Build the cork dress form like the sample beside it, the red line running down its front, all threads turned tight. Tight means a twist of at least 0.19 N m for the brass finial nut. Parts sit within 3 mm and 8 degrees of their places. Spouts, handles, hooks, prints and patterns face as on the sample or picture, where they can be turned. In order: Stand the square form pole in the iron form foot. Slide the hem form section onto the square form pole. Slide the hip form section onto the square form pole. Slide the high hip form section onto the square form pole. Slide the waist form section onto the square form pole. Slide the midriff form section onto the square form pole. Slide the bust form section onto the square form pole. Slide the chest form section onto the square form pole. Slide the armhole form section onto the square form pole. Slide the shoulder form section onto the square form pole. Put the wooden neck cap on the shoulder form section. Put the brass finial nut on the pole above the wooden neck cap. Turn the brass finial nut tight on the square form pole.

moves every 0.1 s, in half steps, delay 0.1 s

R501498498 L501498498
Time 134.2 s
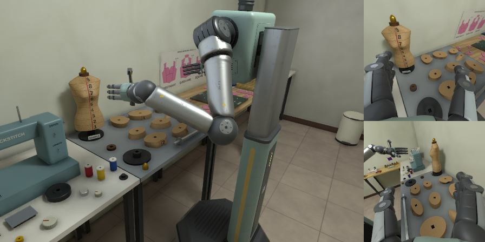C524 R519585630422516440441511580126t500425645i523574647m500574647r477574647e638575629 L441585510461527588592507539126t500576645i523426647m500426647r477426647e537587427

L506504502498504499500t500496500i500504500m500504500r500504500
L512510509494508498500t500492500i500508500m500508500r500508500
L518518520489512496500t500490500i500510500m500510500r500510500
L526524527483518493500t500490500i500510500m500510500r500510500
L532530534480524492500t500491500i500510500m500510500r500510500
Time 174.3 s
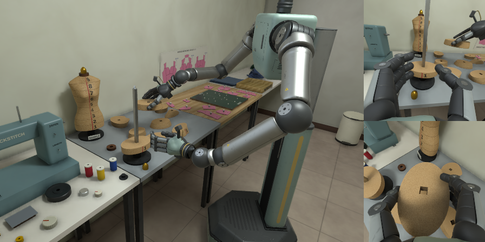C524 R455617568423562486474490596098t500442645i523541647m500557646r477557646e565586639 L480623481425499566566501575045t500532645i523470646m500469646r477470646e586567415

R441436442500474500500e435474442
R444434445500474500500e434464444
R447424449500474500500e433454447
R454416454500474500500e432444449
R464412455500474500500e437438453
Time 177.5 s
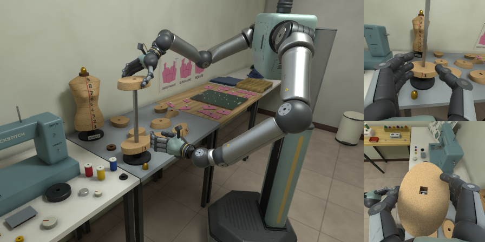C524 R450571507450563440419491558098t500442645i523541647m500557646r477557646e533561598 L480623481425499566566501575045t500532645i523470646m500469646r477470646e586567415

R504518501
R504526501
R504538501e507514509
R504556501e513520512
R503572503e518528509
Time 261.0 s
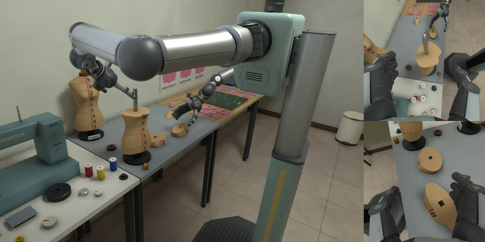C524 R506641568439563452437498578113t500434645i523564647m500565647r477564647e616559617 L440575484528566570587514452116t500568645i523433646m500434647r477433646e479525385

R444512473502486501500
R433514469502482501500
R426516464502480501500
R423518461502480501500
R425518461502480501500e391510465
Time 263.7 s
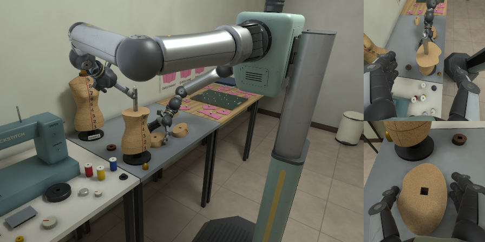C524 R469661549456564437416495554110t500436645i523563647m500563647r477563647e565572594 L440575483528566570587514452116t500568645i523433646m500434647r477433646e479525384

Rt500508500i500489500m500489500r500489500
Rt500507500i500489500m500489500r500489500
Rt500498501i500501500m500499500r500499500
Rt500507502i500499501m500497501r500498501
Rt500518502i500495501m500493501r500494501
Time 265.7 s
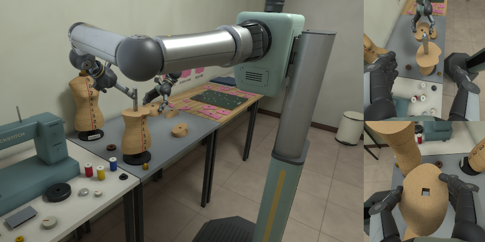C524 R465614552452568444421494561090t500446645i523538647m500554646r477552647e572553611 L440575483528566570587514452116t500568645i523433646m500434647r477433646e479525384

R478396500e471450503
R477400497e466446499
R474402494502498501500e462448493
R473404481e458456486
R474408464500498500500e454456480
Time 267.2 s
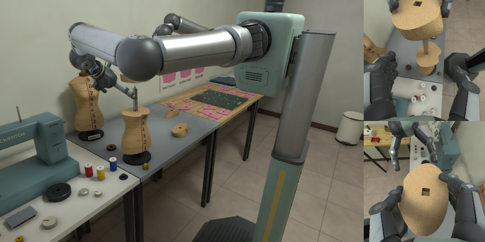C524 R451563510452565441420494559090t500446645i523538647m500554646r477552647e543532596 L440575483528566570587514452116t500568645i523433646m500434647r477433646e479524384

R503518497499500502500
hold
hold
R504496500
hold
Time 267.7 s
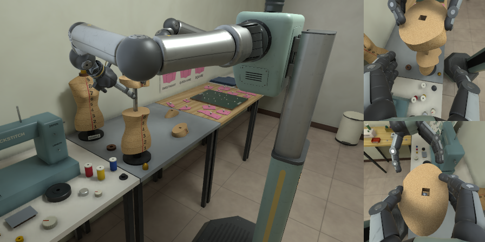C524 R451567507452564440419494559090t500446645i523538647m500554646r477552647e543535595 L440575484528566570587514452116t500568645i523433646m500434647r477433646e479524384

hold
R503504499501502498500
R504512495501504496500
R506518496
R505520498
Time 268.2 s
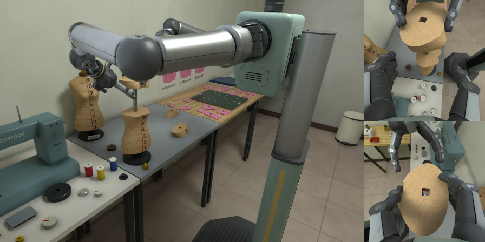C524 R451568507452566442420495560090t500446645i523538647m500554646r477552647e542535594 L440575483528566570587514452116t500568645i523433646m500434647r477433646e479524384

R504520501e502506501
R504520501
R504526501
R504538501
R502556501
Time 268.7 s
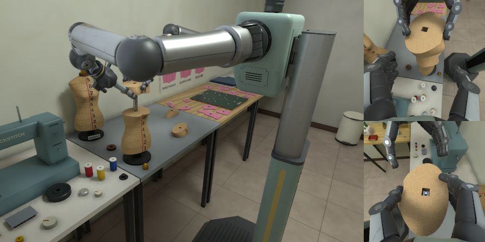C524 R451575506452566442420495560090t500446645i523538647m500554646r477552647e543538594 L440575483528566570587514452116t500568645i523433646m500434647r477433646e479525384

R503570499
R504574500
R504564501e509530495
R504546501e504518495
R504530500
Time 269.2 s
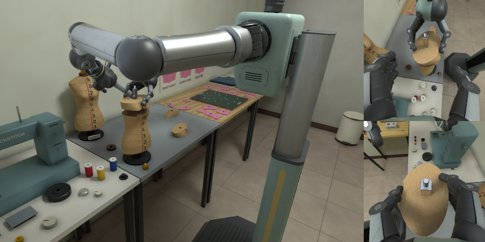C524 R451593506452566442420495560090t500446645i523538647m500554646r477552647e545548593 L440575483528566570587514452116t500568645i523433646m500434647r477433646e479525384

R504520500
R504514500
R504508501
R504504501500502500500
hold
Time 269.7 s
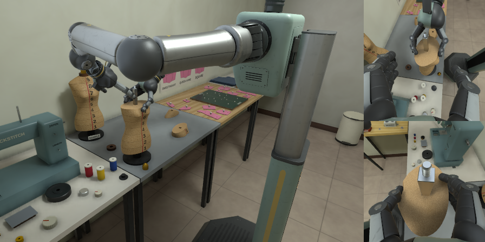C524 R451599506452565442420495560090t500446645i523538647m500554646r477552647e546551592 L440575483528566570587514452116t500568645i523433646m500434647r477433646e479525384

hold
hold
Lt500501500i500494499m500499500r500494499
Lt500504501i500484495m500496500r500484495
Lt500506500i500473488m500494500r500471488
Lt500506500i500473486m500494500r500472486
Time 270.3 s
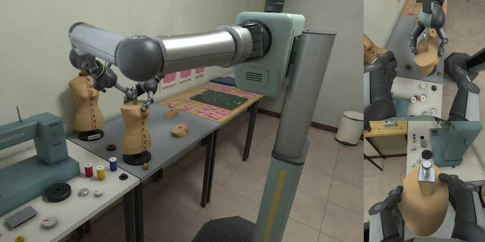C524 R451599506451565442421495561090t500446645i523538647m500554646r477552647e546551592 L440575483528566570587514452120t500570645i523427645m500432647r477427645e479525384

Li500480488r500481488
Lr500491493
hold
Li500499499
Rt500516500m500486501r500487500 Lt500498500m500502500
Rt500505500m500495500r500496500 Lt500494500m500505500
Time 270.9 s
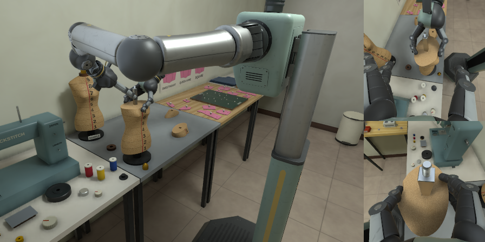C524 R451599506451565442421495561090t500446645i523538647m500554646r477552647e546551592 L440575483528566570587514452126t500576645i523399630m500426647r477397629e479525384

Rt500499500m500501500r500501500 Lt500491500m500508500
Ri500501500 Lt500490500m500510500
Ri500502500 Lt500490500m500510500
Rt500499500m500501500r500501500 Lt500491500m500510500
Rt500498500i500504500m500503500r500503500 Lt500493500m500504500
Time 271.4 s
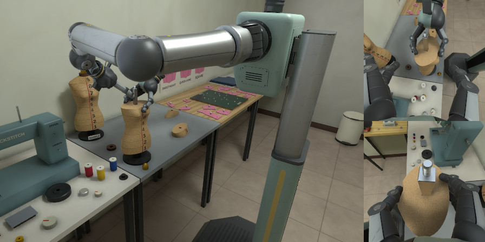C524 R451599506452566442421495561095t500444645i523539647m500556646r477554646e546551592 L440575483528566570587514452105t500562645i523399631m500440647r477397629e479525384

Rt500495500i500509500m500506500r500507500 Lm500504500
Rt500492500i500518500m500509500r500509500 Lt500498501i500500499m500512501r500501501
Rt500491500i500526498m500509500r500510500 Lt500504499i500499499m500500499r500501500
Ri500521498m500507500 Lt500501499i500498498m500498499
Ri500509499m500503500r500503500 Lt500497500m500502500
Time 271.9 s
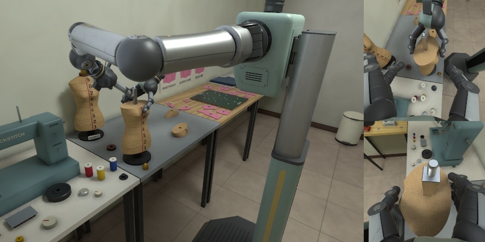C524 R451599506452566442421495561114t500436645i523561646m500567646r477566647e546551592 L440575483528566570587514452094t500560646i523401632m500448647r477399631e479525384

Rt500499500m500499500r500499500 Lt500497500i500496496m500499500
Ri500498501r500498500 Lr500498498
Rm500497500r500497500
Rm500497500 Li500497498r500495496
L506498500m500499500
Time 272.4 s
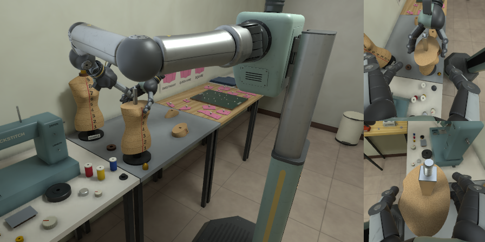C524 R451599506452566442421495561114t500434645i523565646m500566646r477565647e546551592 L440575483528566570587514452093t500557645i523400632m500446647r477403634e479525384

L520504497498498499500r500494494
L540510492496498500500r500497497
L565516489491496501500r500497497
R506496502 L581522487489494500500
R513486512 L593528488488494497500
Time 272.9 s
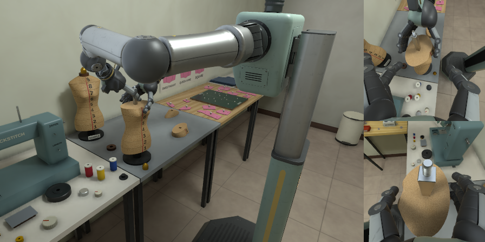C524 R451599506452566442421495561113t500434645i523564647m500564646r477564647e546551592 L450579482526569567588512454094t500557645i523398629m500445647r477400631e483524379

R520474525 L601534491488494497500
R529462540 L603536496487494499500
R539456548 L601538500486494499500
R548464562501506498500e546480551 L599542505486494497500
R556478576503516499500e561486557 L599546511486494497500
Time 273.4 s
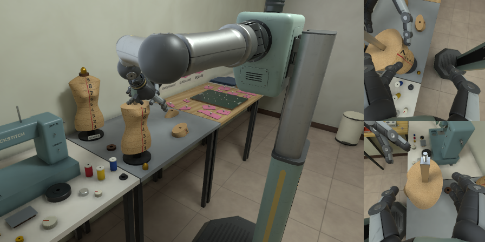C524 R458591516451566443421495561113t500434645i523564647m500564646r477564647e552548600 L476589480524577560591505458094t500557645i523398629m500445647r477399631e493522370

R562496583503522497500e575498556 L592550522486494497500
R562510583501524496500e580504549 L585554534489494496500
R561514585503528497500e584502544 L572558550489496496500
R561516585503528497500e586502539 L559560562489496496500
R561516585501528496500e587496535 L541558576493496497500
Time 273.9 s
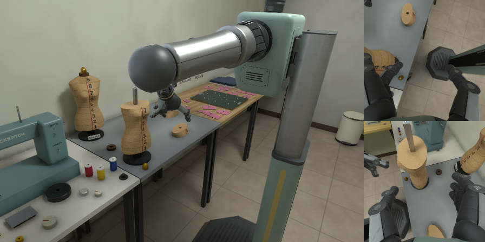C524 R474591539441568457437495578113t500434645i523564647m500564646r477564647e573547614 L499604489524582552593496463094t500557645i523398629m500445647r477399631e486528377

R563516585501528496500 L526558586495496496500e440564603
R561514585501528496500e590512518 L516554588495496496500
R561514585501528496500e594540503 L510552592496498499500
R561514585503528499500e596552491 L509550592496500499500
R561514585503528499500e594546486 L506548593496500499500
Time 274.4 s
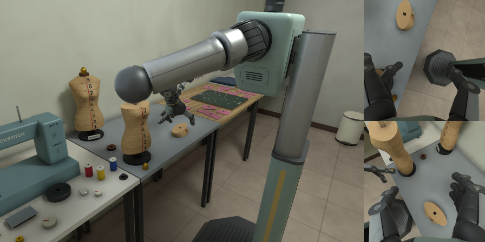C524 R490596563434571475460495592113t500434645i523564647m500564646r477564647e598550620 L504620513526584548593491466094t500557645i523398629m500445647r477399631e471545404

R561516585501528498500e591536482 L503548594496500499500
R559516584501528498500e587524481 L502546593496500499500
R559516584501530498500e585510482 L497544594
R559514584501530498500e582498483 L496544595498502499500
R561516585499530497500e580490482 L496544595496502499500
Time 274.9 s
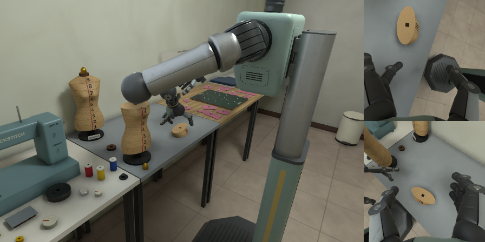C524 R507601587431572494486495599113t500434645i523564647m500564646r477564647e624558616 L504633540528585545593488465094t500557645i523398629m500445647r477399631e468557433

R559516584498530499500e576484483 L495542595496502500500
R557516583500530500500e569478482 L493542594497502501500
R560516582500530500500e566476481 L493540592497502501500
R562516583500530500500e561472481 L492536585498502499500
R561518578500530500500e556480477 L492530574500502500500
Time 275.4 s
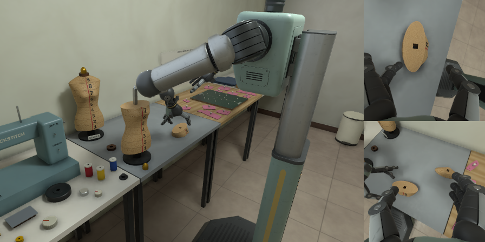C524 R523605611432572512514496599113t500434645i523564647m500564646r477564647e645552612 L502645566530586541592485463094t500557645i523398629m500445647r477399631e474561463

R562518576501530503500e553512459 L493522555499502502500
R566520578501530503500e550532449 L496516537
R570520578501530503500e543528451 L498508516
R569518575501530503500
R568520572501528503500
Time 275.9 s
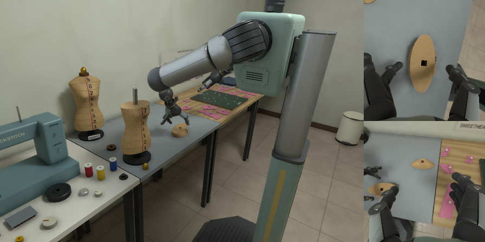C524 R540611634436571530540497592113t500434645i523564647m500564646r477564647e661553601 L501651578531587539591485462094t500557645i523398629m500445647r477399631e482561480

R571522571501528503500
R572522572501528503500 L501498498
R572522572503528503500e513540451
R571522569503528503500e508542452
R571522565503528503500e508528464
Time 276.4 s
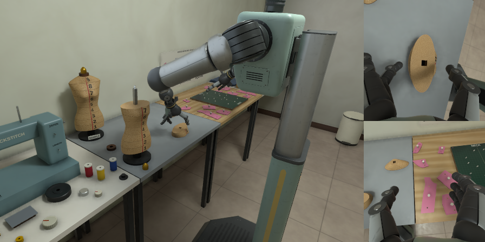C524 R560617655444569546563499578113t500434645i523564647m500564646r477564647e668562587 L501650578530587540591485462094t500557645i523398629m500445647r477399631e482561480

R575524566503528503500e507518473
R575524565503526503500e503518475
R570520558505524504500e493534469
R562520550505522504500e488538471
R547514538503518503500e490524483
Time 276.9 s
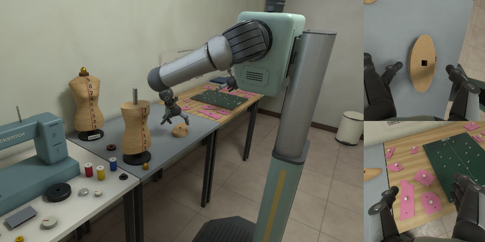C524 R579624673454566560579500561113t500434645i523564647m500564646r477564647e670569578 L501651578530587540591485462094t500557645i523398629m500445647r477399631e482561480

R532508523502512501500
R515502510
hold
R501496498
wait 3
R500498496 L500498496
R498496495 L498498495
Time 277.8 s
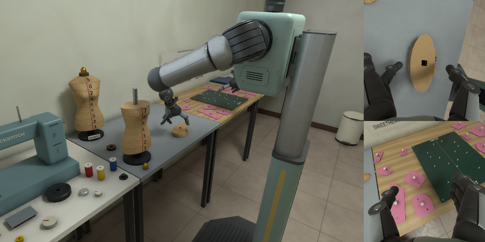C524 R585626678458565564584500555113t500434645i523564647m500564646r477564647e668572575 L501650578530587540591485462094t500557645i523398629m500445647r477399631e482561480

R498496495
hold
hold
hold
L504512506
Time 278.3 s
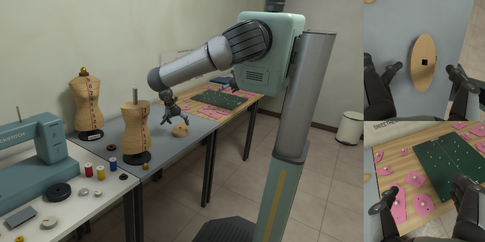C524 R585626678458565564584500555113t500434645i523564647m500564646r477564647e668572575 L500650578530587540591485462094t500557645i523398629m500445647r477399631e481561479

L508526512501502498500
L507534509
L503538503
L501534498
L501524496
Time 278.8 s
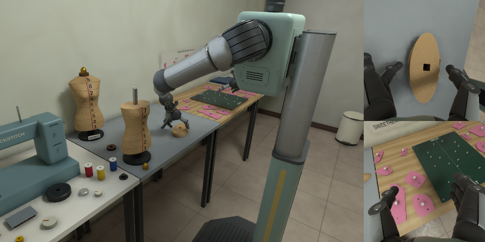C524 R585626678458565564584500555113t500434645i523564647m500564646r477564647e668572575 L501659580532586539591484461094t500557645i523398629m500445647r477399631e486564484

L501510498
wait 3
Lt500497500m500503500r500498498
Lt500493500m500506500
Lt500490500m500509500
Lt500490500m500511500
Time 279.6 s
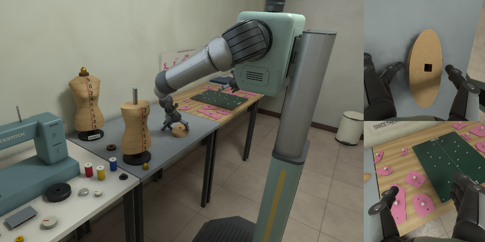C524 R585626678458565564584500555113t500434645i523564647m500564646r477564647e668572575 L502661580532586539591484461089t500555645i523398629m500448647r477400631e488565485

Lt500492500m500511500
Lt500494500m500510500
Lt500494500i500502502m500517498r500499499
Lt500480498i500506505m500536492r500502501
Lt500468494m500549483r500505504
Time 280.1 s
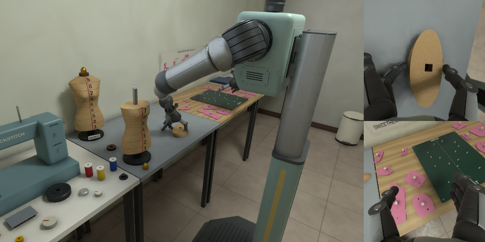C524 R585626678458565564584500555113t500434645i523564647m500564646r477564647e668572575 L501661580532586539591484461071t500548645i523398630m500459647r477401632e488565485

Lt500467494i500506505m500546484r500506505
L501492496t500462491i500506505m500550480r500506504
L501478496i500507505r500506504
L501462498i500507505
L501446498r500506504
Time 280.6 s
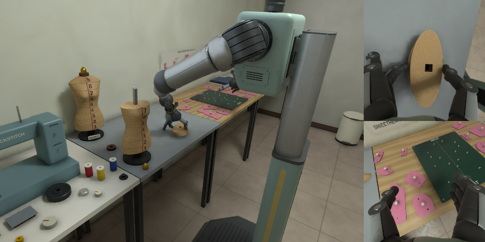C524 R585626678458565564584500555113t500434645i523564647m500564646r477564647e668572575 L501658580531586540591485461069t500546645i523409638m500460647r477410639e487565484

L496430494498504499500i500504503r500506504e473466493
L487412495498508499500e468452498
L477406493497510501500i500501500r500502501e469444503
L471404491497514501500
L467402487497516501500
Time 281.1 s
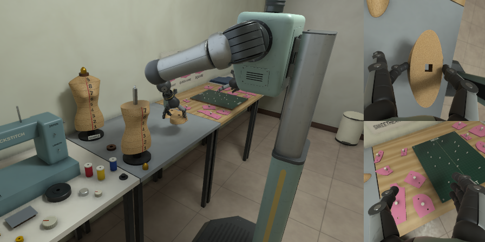C524 R585626678458565564584500555113t500434645i523564647m500564646r477564647e668572575 L498637579533587536589485456069t500546645i523414642m500460647r477416643e479555482

L464402483496514500500i500496497r500501500
L460404482496514500500
L458404481497514501500r500503501
L457406478497512501500r500504502e488432504
L455408478497510501500e490424503
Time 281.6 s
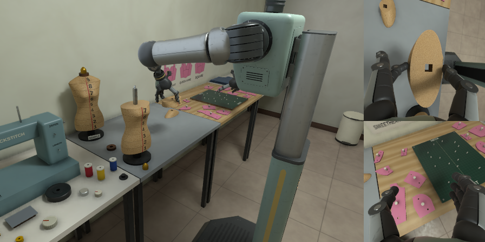C524 R585626678458565564584500555113t500434645i523564647m500564646r477564647e669572575 L487611575536589529582484445069t500546645i523417643m500460647r477418643e473538482

L454410475497510501500r500504502e492416503
L453412473498508499500e492410499
L450414469500506500500e496410490
L446414463500506500500e497414486
L448422453500506500500e500426483
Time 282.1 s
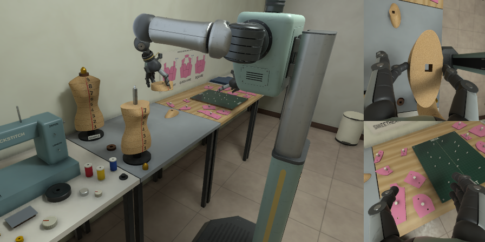C524 R585626678458565564584500555113t500434645i523564647m500564646r477564647e669572575 L473587568538589525578484439069t500546645i523417643m500460647r477422645e470515479

L449428443500506500500e498430471
L455436430501506498500e494440457
L458446421501506498500e491448442
L460456411503506499500e488458437
L466462407503506499500e489468435
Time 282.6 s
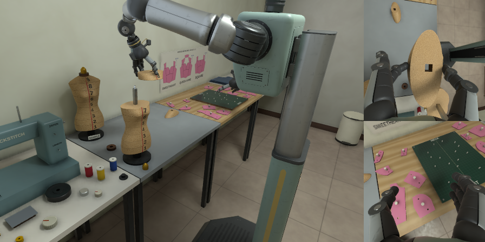C524 R585626678458565564584500555113t500434645i523564647m500564646r477564647e668572575 L460570550540589524574484435069t500546645i523417643m500460647r477422645e467497467

L469470404501506498500e493470431
L473476401501506498500e498468428
L475480400503504499500e499476426
L478484399503504497500e499486426
L481492402503504497500e501490434
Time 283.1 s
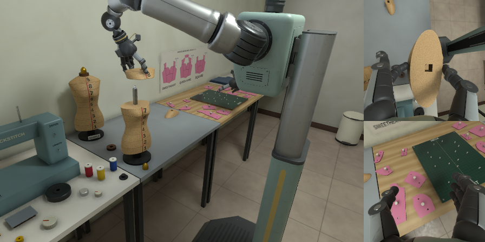C524 R585626678458565564584500555113t500434645i523564647m500564646r477564647e668572575 L452563524542588524571485431069t500546645i523417643m500460647r477422645e465489446

L484498412503504499500
L490508434500504500500
L496522462
L500524485
L500512496
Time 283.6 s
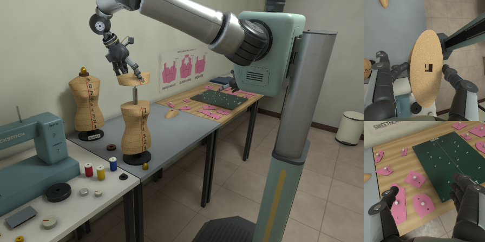C524 R585626677458565564584500555113t500434645i523564647m500564646r477564647e668572575 L449566507543587524569485429069t500546645i523417643m500460647r477422645e466489431

hold
hold
hold
hold
L503508499502500501500
